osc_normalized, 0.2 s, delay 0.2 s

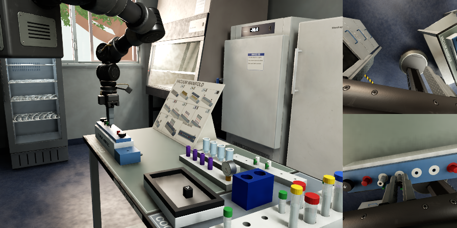R 500 -97 104, 0 0 -100, -67 -74 0, 12. L 503 384 452, 0 0 -100, 0 -100 0, 110. Base. Camera -502 -669 362, 94 28 -20, 29 -96 0

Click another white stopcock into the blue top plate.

[0.002, 0.001, -0.032, 0.000, 0.000, 0.000, 0.87, 0.000, 0.000, 0.000, 0.000, 0.000, 0.000, -1.00, 0.000, 0.000, 0.000]
